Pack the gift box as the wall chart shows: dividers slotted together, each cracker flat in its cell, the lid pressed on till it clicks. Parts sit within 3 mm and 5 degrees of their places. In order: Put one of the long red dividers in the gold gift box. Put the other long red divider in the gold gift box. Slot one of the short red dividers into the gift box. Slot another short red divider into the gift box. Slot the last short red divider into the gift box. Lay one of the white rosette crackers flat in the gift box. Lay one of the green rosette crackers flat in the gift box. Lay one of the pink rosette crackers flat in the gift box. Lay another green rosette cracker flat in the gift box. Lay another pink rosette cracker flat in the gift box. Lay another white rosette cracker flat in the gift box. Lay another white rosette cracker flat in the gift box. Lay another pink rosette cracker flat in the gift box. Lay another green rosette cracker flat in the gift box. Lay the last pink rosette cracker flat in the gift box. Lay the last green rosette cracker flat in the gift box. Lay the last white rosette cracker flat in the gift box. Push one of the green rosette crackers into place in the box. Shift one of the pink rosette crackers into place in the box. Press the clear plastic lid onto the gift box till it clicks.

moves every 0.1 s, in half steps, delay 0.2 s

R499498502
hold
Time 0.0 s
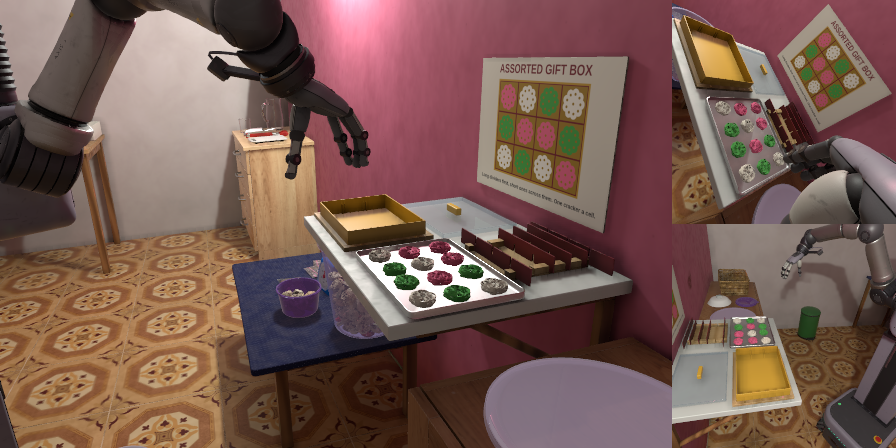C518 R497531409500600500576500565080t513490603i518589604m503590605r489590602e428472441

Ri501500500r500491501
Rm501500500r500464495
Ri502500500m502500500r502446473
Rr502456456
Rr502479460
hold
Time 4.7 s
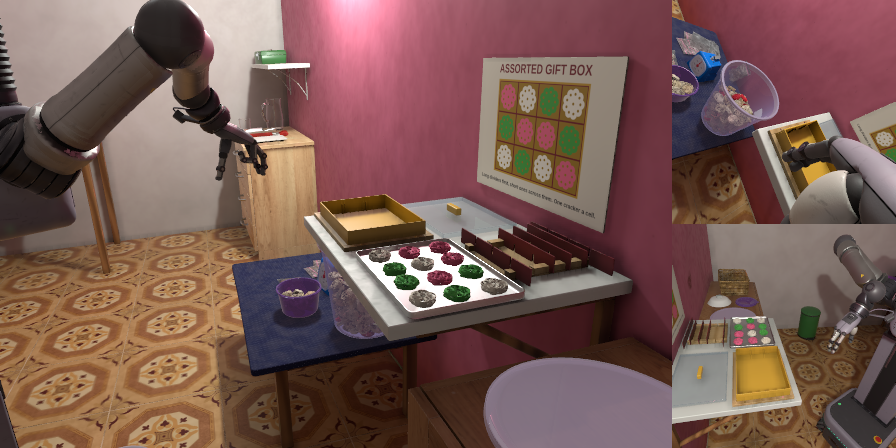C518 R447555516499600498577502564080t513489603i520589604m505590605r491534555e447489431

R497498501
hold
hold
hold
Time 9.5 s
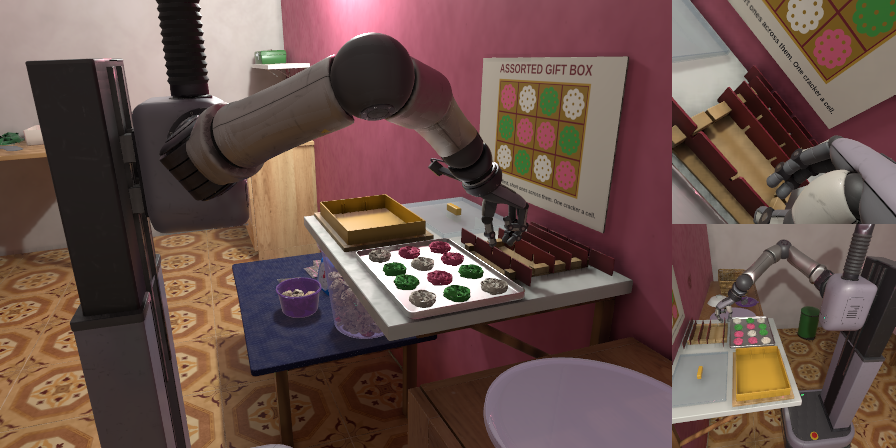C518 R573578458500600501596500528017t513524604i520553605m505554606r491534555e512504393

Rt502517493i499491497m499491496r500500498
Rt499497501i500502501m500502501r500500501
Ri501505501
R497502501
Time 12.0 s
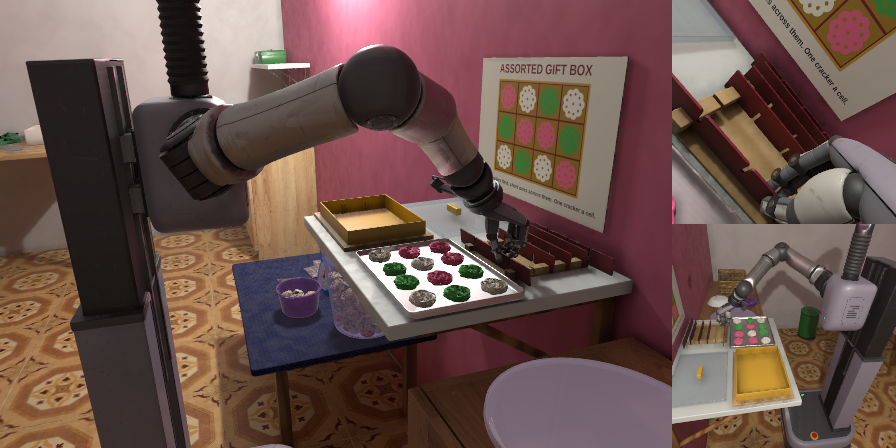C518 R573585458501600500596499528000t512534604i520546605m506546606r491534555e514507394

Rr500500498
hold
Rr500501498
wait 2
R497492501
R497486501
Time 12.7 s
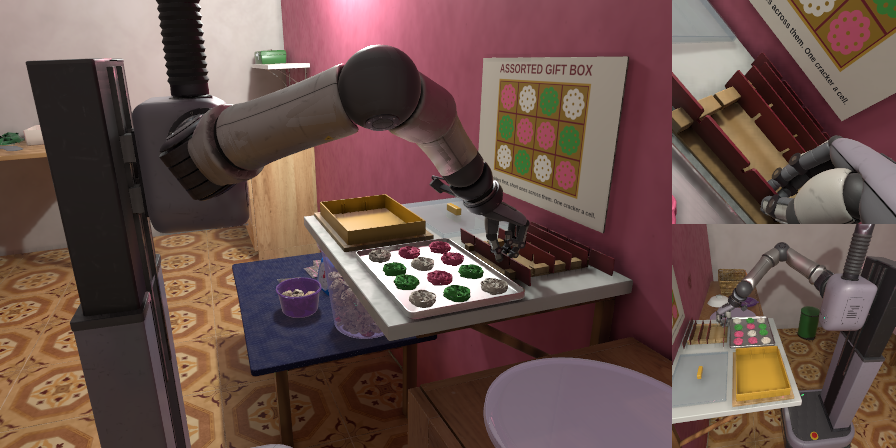C518 R573585458501600500596499528000t512534604i519546605m505546606r491535550e514507394

R497480501
R497474501
R497466501
R497458501
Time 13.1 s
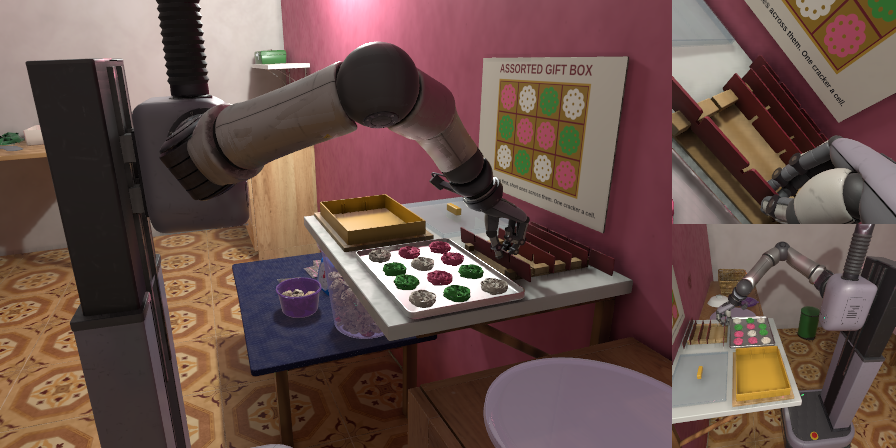C518 R573583458501600500596499528000t512534604i519546605m505546605r491535550e513506394

R497452501
R499454502e489488490
R499466502t500505499i500497499
hold
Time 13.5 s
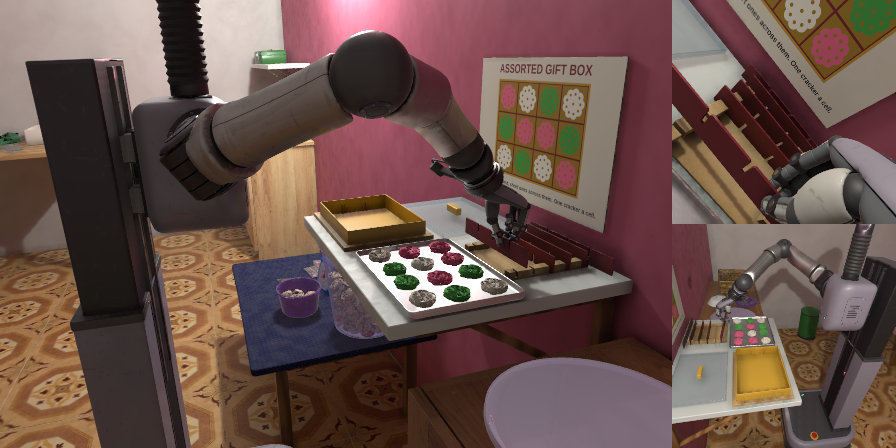C518 R573577458501600500596499528000t513534604i519546605m505545605r491535550e512503393

hold
hold
hold
R482498514
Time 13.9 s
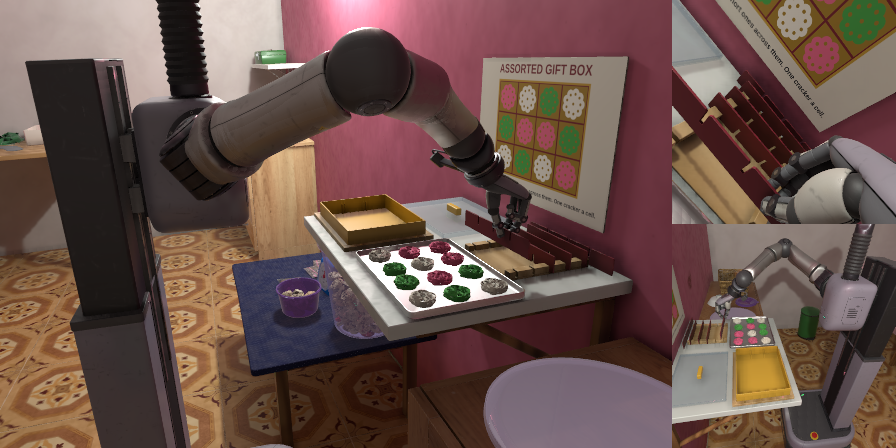C518 R573574458501600500596499528000t512534605i520546605m505545605r491535550e511502392

R465496530500498500500
R444496550
R430494566502498501500
R416494579502498501500
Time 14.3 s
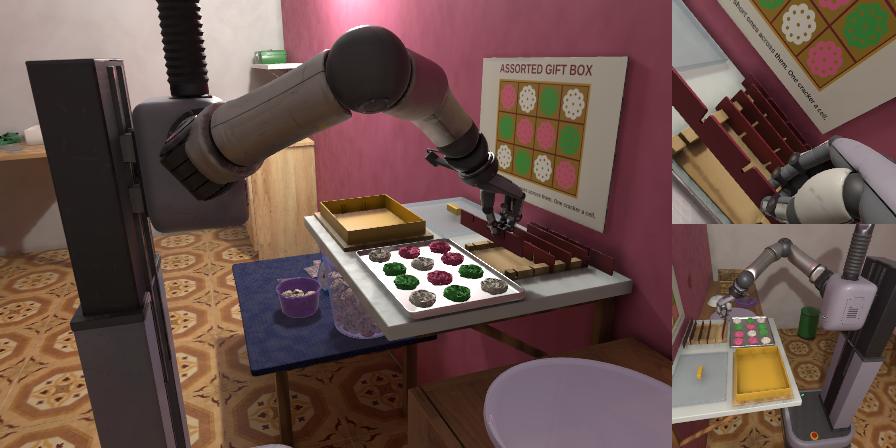C518 R570573460501600500596499528000t512534605i520546605m505545605r491535550e511502393

R408492586503498499500
R401492592503496499500e513480555
R399494593e514482563
R398494594502496501500e513482573
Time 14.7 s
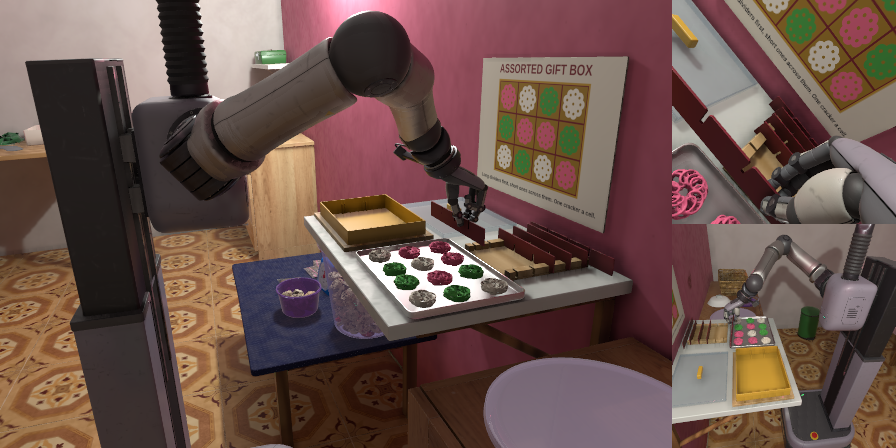C518 R556572473501600501596499529000t512534605i520546605m505545605r491535550e512498399

R399494595e512480584
R399494595502498501500t499506498m500497499
R398494594503498499500
R399496591503496499500
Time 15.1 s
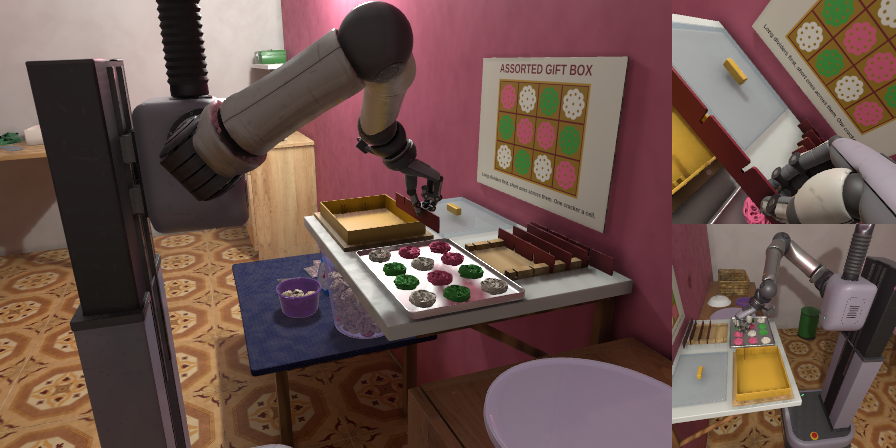C518 R537571491501600503595499531000t512534605i520546605m505545605r491535550e514494414

R403498588
R414504580502498501500e494500593
R425510570502498501500
R442512554
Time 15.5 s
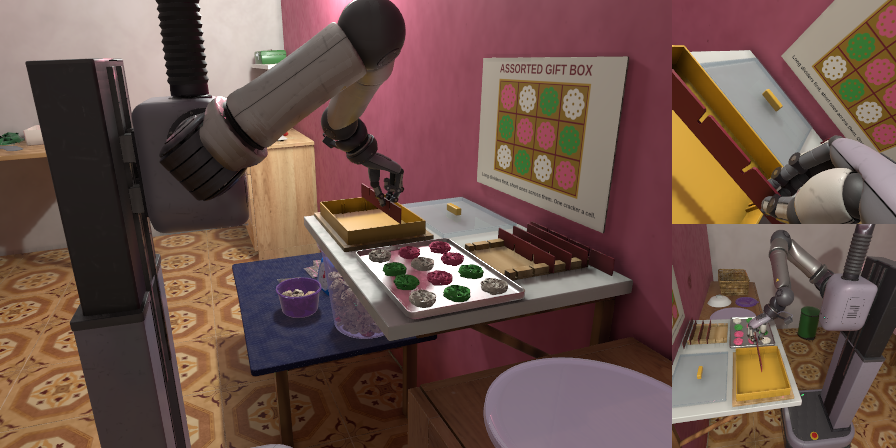C518 R523571504501600504595498533000t512534605i520546605m505546606r491535550e514491427

R456512539503498499500
R475508523
R488504512
hold
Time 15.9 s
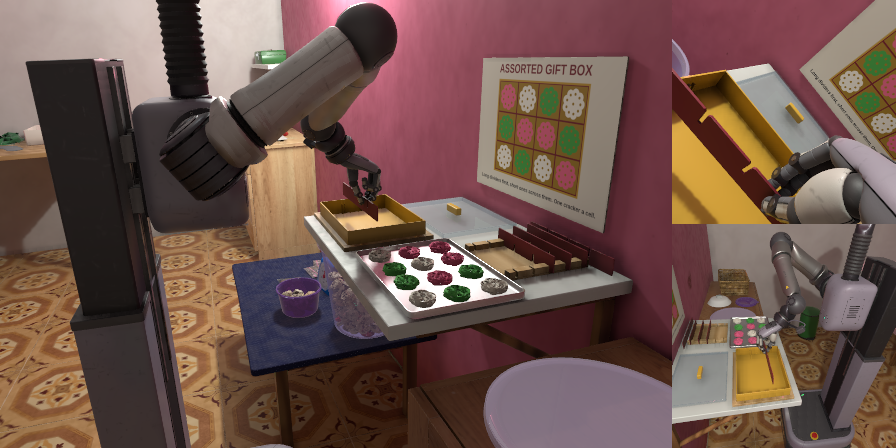C518 R513573513501600504594498533000t512534605i520546605m505546606r491535550e513492440

hold
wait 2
Rt501505498i499497499
R500500500
hold
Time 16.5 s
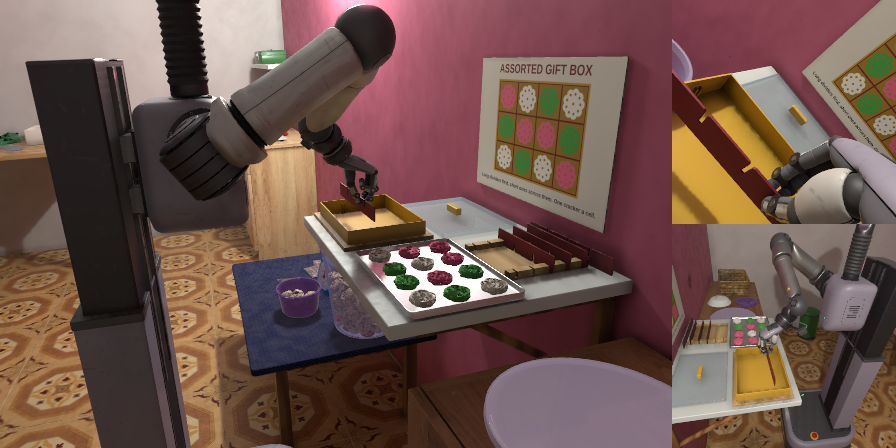C518 R513573514501600505594497533000t512534605i520546605m505546606r491535550e512493442

hold
R499502497495502497500
R499504497492504494500
R498506499492504494500
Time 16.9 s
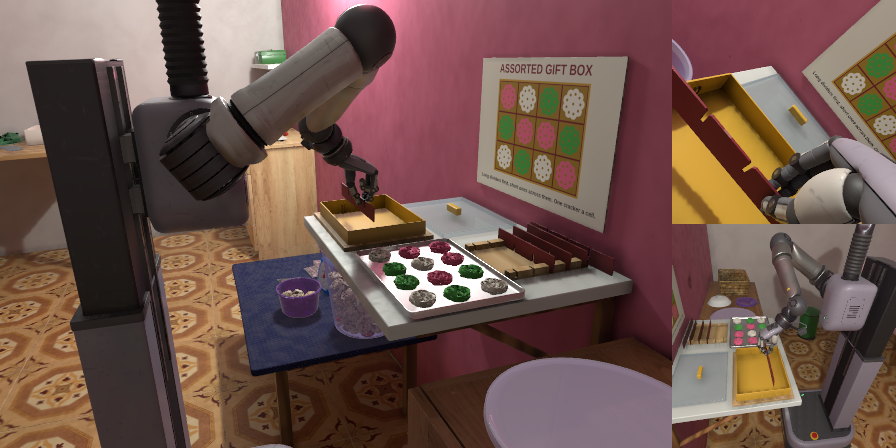C518 R513573514501600505594497533000t512534604i520546605m505545606r491535550e512493442

R500506500
R499508502
R499508502498500499500
R498508504
